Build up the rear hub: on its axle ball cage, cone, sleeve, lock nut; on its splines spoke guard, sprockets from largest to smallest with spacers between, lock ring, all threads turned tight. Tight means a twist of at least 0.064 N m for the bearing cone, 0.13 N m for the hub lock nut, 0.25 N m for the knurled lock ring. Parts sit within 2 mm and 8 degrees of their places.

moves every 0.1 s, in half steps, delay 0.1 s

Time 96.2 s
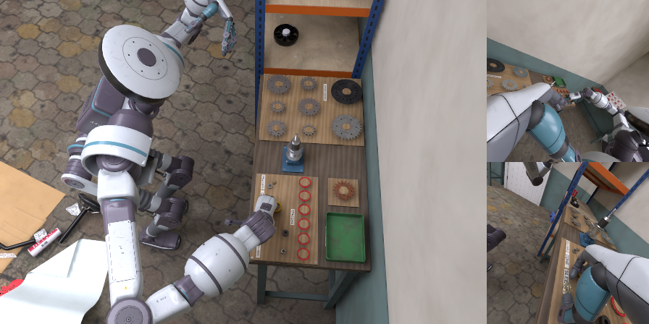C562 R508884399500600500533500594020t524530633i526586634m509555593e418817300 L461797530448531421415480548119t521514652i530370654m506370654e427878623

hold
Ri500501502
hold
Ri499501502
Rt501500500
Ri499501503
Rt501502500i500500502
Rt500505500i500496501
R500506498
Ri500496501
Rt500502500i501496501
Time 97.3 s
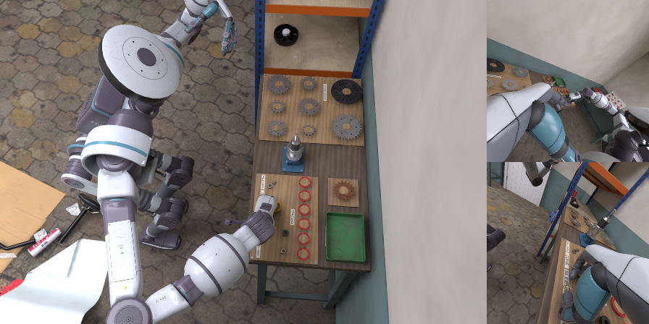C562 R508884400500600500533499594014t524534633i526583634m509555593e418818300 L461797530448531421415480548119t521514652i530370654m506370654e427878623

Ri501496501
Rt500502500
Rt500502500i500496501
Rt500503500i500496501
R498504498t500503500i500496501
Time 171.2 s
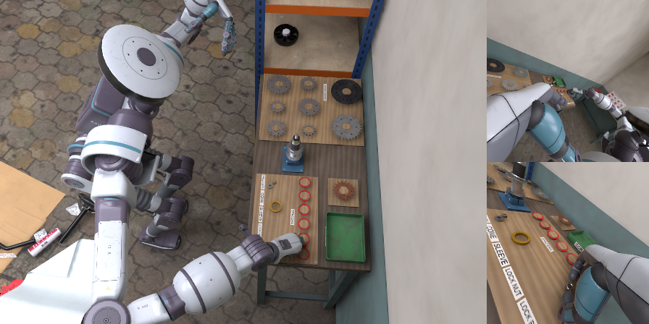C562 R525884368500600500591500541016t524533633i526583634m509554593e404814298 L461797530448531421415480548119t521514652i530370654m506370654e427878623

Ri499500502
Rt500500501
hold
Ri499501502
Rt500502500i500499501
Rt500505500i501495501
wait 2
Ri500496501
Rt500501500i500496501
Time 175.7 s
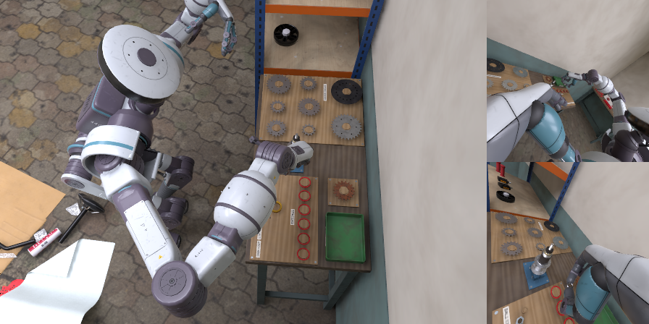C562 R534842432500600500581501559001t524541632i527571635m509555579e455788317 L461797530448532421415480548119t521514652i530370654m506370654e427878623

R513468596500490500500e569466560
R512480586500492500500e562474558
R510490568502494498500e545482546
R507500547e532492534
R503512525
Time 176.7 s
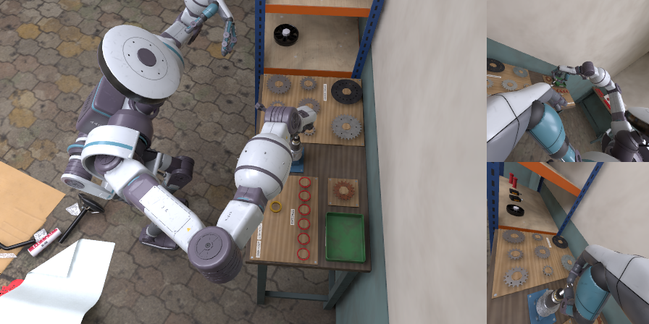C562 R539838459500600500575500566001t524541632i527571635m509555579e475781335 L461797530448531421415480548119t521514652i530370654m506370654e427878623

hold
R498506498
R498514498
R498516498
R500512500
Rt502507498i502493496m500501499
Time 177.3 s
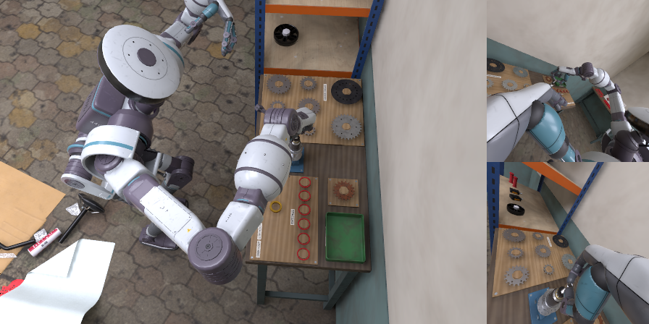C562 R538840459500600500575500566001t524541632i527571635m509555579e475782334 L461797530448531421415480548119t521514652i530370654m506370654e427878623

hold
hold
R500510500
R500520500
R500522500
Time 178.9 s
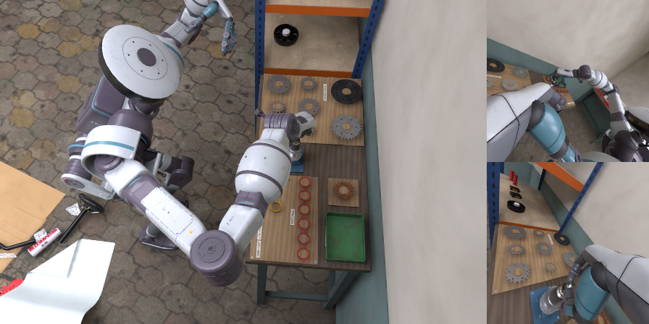C562 R538845459500600500575500566003t524540633i528572635m509556578e476785334 L461797530448531421415480548119t521514652i530370654m506370654e427878623

Rt500498500i500501500
Rt501494501i500506500m500500501
Rt500490501i498513500m500499507
Rt500489502i497514501
Rt500492501i498507501m500500507
Rt499500500i499500501m500500507
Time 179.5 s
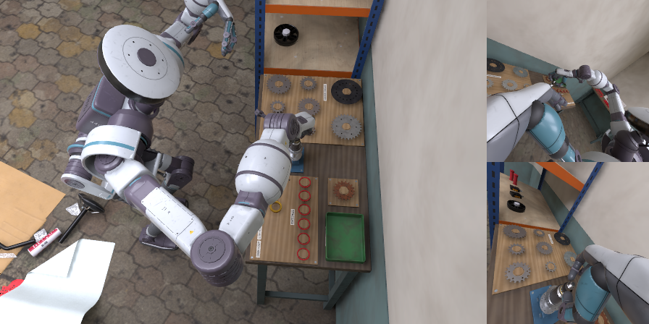C562 R538846459500600500575500566017t524531633i526583635m509555584e476786334 L461797530448531421415480548119t521514652i530370654m506370654e427878623

Rt500504499m500500507
hold
Rm500500503
Rt500501500
hold
R500498500
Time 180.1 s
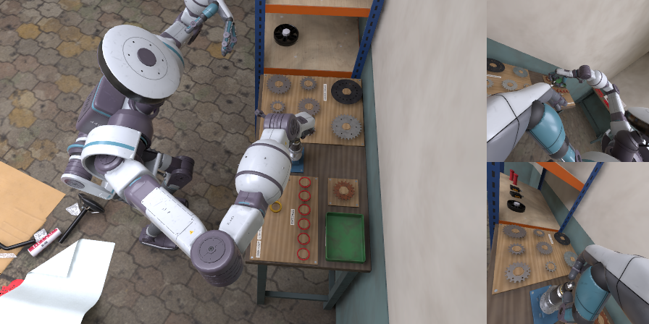C562 R538846459500600500575500566016t524533633i526584635m509555593e476786334 L461797530448531421415480548119t521514652i530370654m506370654e427878623

R500496500
R500486500e498486504
R500472500e496480504
R498460498e492478501
R495454493
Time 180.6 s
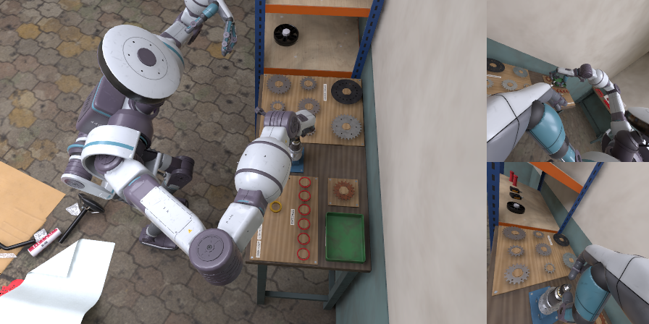C562 R538842459500600500575500566016t524533633i526584635m509555593e475783334 L461797530448531421415480548119t521514652i530370654m506370654e427878623

R488460482500496500500
R480474467500490500500
R470498450500482500500
R461518437500472500500e446536445
R460538433500464502500e444544445
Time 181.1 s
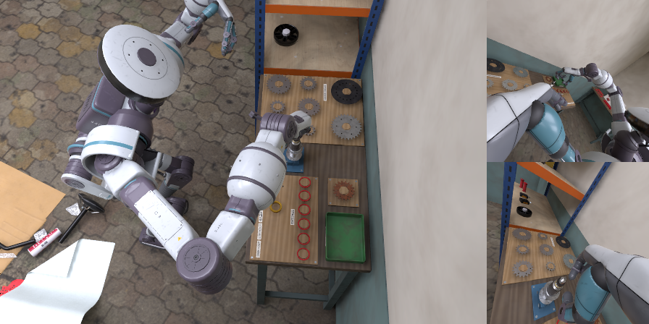C562 R533836451501600500569500573016t524533633i525584635m509555593e468783328 L461797530448531421415480548119t521514652i530370654m506370654e427878623

R463554439500462502500
R468570450500460502500
R473580459500460502500
R476584461500460502500e478558477
R478584463500462502500e480548482
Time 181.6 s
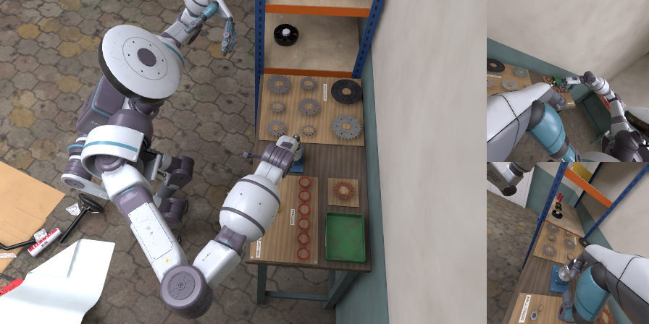C562 R524852436501600500539500592016t524533633i525584635m509555593e456798316 L461797530448531421415480548119t521514652i530370654m506370654e427878623

R478580465500462502500
R480574467500464500500
R483568472500472502500
R488546480500484502500
R493526489498492500500
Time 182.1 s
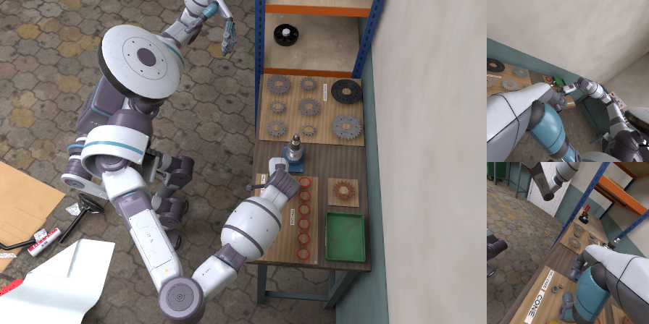C562 R518872428500600501508499600016t524533633i525583635m509555593e451812312 L461797530448531421415480548119t521514652i530370654m506370654e427878623

hold
hold
hold
hold
hold
R495508505500498500500
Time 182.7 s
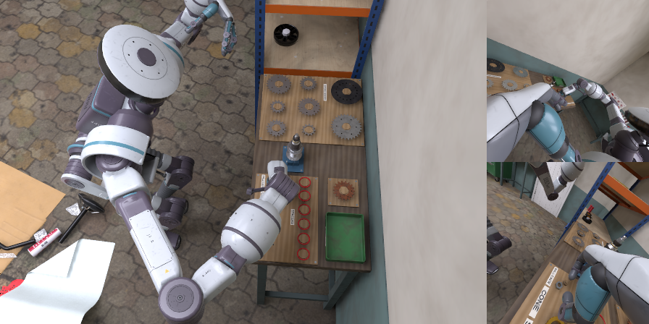C562 R518874427500600500507500600016t524533633i525583635m509555593e451812312 L461797530448531421415480548119t521514652i530370654m506370654e427878623

R490516513500494500500e509500505
R488526519500490500500e517504510
R490530519500488500500e519510510
R492534513e513514508
R497532506
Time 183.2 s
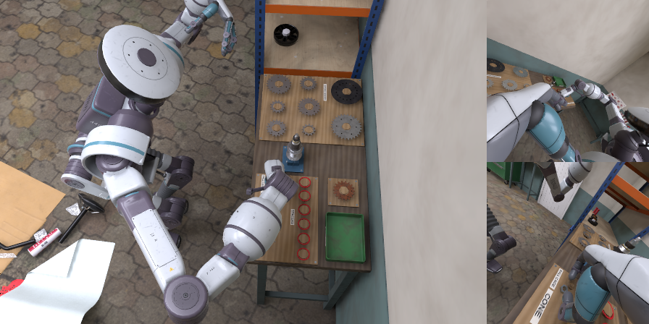C562 R516879431500600500500500600016t524533633i525583635m509555593e454813313 L461797530448531421415480548119t521514652i530370654m506370654e427878623

R498526500
R500518500
R500510500
hold
hold
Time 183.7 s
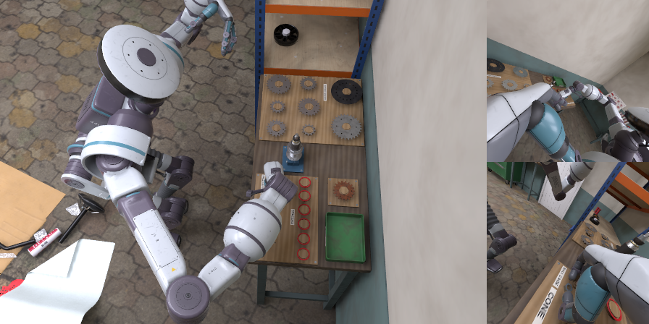C562 R515884431500600500500500600015t524533633i526583634m509555593e455816314 L461797530448531421415480548119t521514652i530370654m506370654e427878623

hold
Ri499502501
Ri499502502
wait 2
Rt500503500i500498501
Rt500505500i500496501
hold
Ri500496501
Ri500496501
Rt500501500
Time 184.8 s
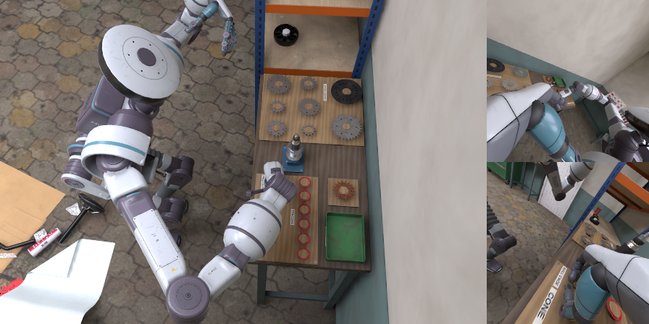C562 R515884432500600500500500600009t524537633i526579634m509555593e455816314 L461797530448531421415480548119t521514652i530370654m506370654e427878623

Rt500502500i500496501
Rt500502500i500497501
Rt500503500i500497501
Rt500504500i500500501
Rt500501499i500499500m500500499
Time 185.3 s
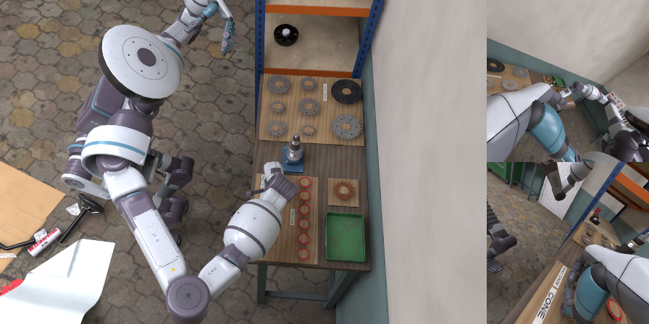C562 R515884431500600500500500600005t524539633i527574634m509555593e455816314 L461797530448531421415480548119t521514652i530370654m506370654e427878623

Rt501504498i501496499m500500496
Rt501506497i501493497
Ri501494498m500500496
Rt501507498i501493498m500500496
R500504498m500500496
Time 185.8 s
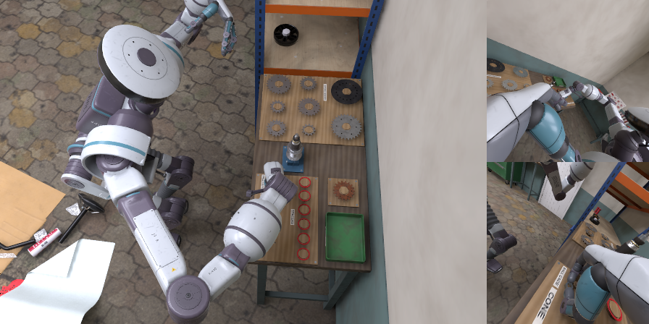C562 R515884432500600500500500600003t524541632i527574634m509555589e455816314 L461797530448531421415480548119t521514652i530370654m506370654e427878623

R500502498m500500496
R500500498m500500496
hold
R500498498t501508497i502492497m500500496
R500496498
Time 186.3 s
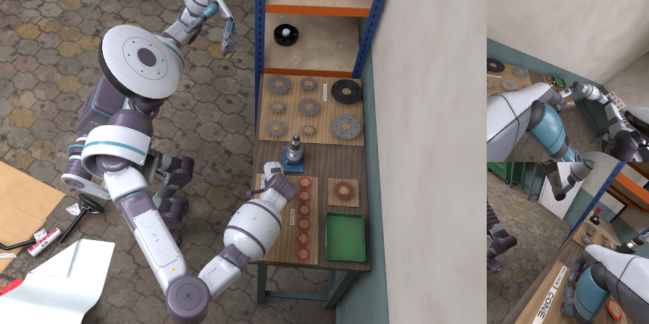C562 R515884431500600500500500600002t524541633i527573635m509555583e455816314 L461797530448531421415480548119t521514652i530370654m506370654e427878623

R500492500
R500480500m500501498
R500464502
R505444509e507474505
R514430518500498500500e524464517
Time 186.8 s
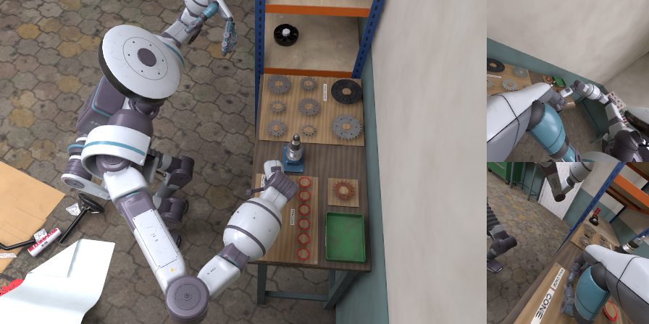C562 R515879431500600500500500600002t524542633i528573635m509556579e455815313 L461797530448531421415480548119t521514652i530370654m506370654e427878623

R525418531500496502500e537460525
R531412542500494502500e550464534
R535406544500494500500e552460538
R535408544500494500500e550458540
R537406549500494500500e553454546
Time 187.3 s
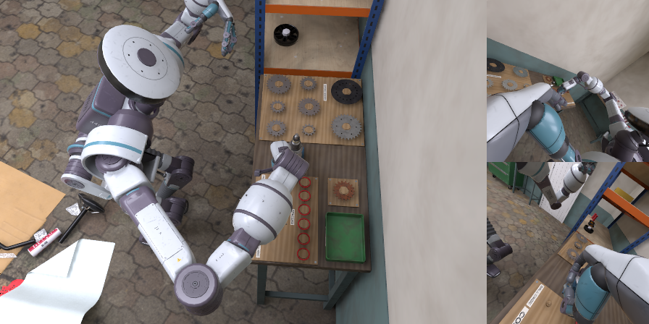C562 R522858439500600500496500600002t524542633i528573635m509556579e464805320 L461797530448531421415480548119t521514652i530370654m506370654e427878623

R540412553500494500500e556456553
R542428555500494500500
R547444560500494500500
R542472553500496500500
R533488542e538490541
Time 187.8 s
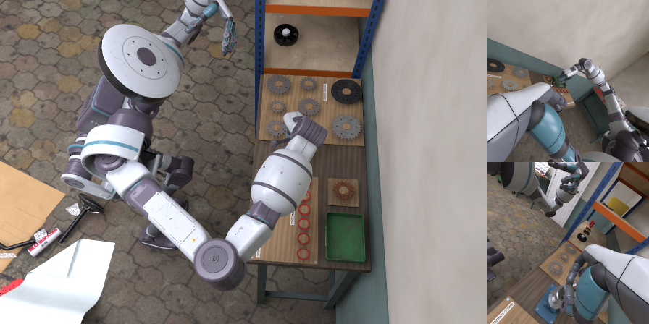C562 R533836454500600500491500600002t524542633i528573635m509556579e479795334 L461797530448532421415480548119t521514652i530370654m506370654e427878623

R521504527e521494525
R510516515e511504511
R505518505e504508502
Re500502500
R500502500
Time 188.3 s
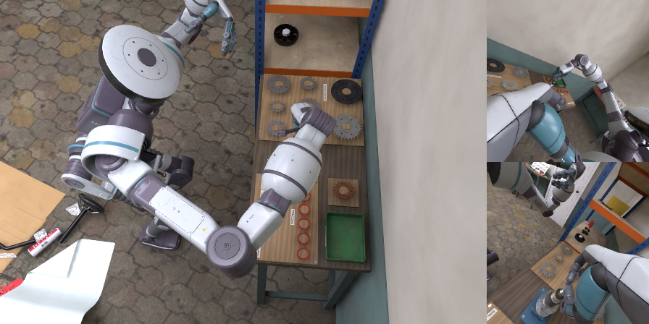C562 R538837460500600500490500599002t524542633i528573635m509556579e485794341 L461797530448531421415480548119t521514652i530370654m506370654e427878623

hold
hold
hold
R500508498
R498514496
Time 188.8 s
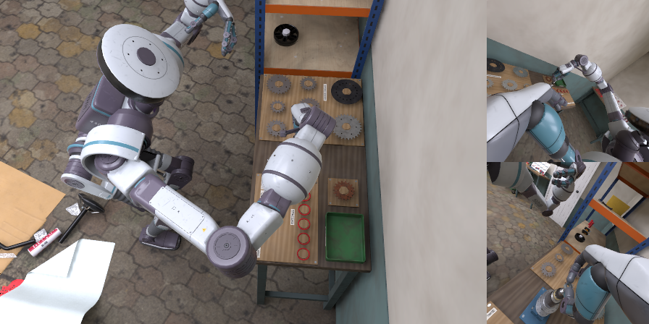C562 R538838460500600500490500599002t524542633i528573635m509556579e485794340 L461797530448531421415480548119t521514652i530370654m506370654e427878623

R498516496t502507498i501491496
R500512498
R500508500
hold
hold
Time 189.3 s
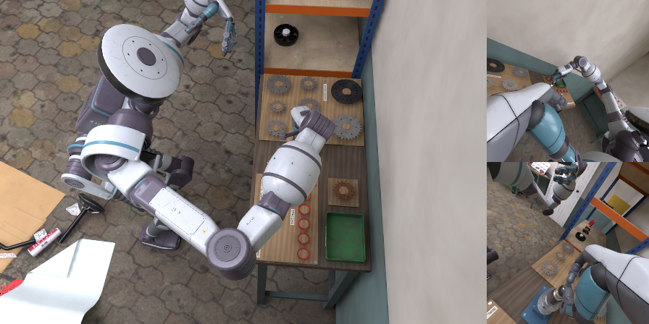C562 R538841460500600500490500599003t525541633i528572635m509556579e485796340 L461797530448531421415480548119t521514652i530370654m506370654e427878623

R500504500
R500508500
hold
R500508500
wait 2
R500508498500532500500
R500508496500566500500e458458465
R498508496500578500500e453438468
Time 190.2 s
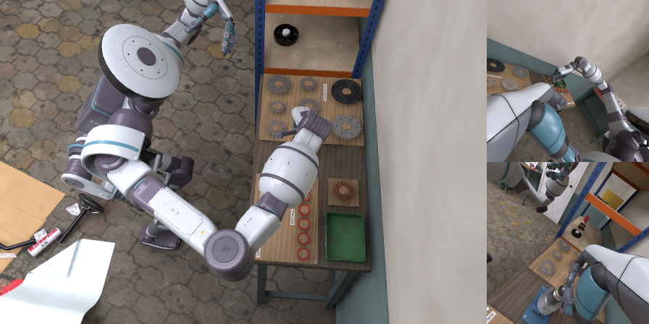C562 R538841460500600500506500600003t525540633i528572635m509556579e483795338 L461797530448531421415480548119t521514652i530370654m506370654e427878623

R496508496502574500500e458436479
R496508498502572500500e467440490
R494508497500570498500e476446499
R494508499500570498500e494482501
R494508499500570500500e514522504
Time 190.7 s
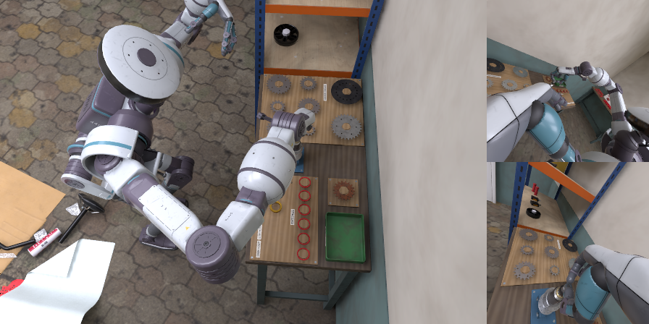C562 R538841459500600500566501575003t524541633i528573635m509556579e474779334 L461797530448531421415480548119t521514652i530370654m506370654e427878623

R494508499500574500500e533550512
R494508501498584500500e545532531
R492508501498592500500e548490556
R492508503498598500500e551460577
R491508505498602500500e559456598
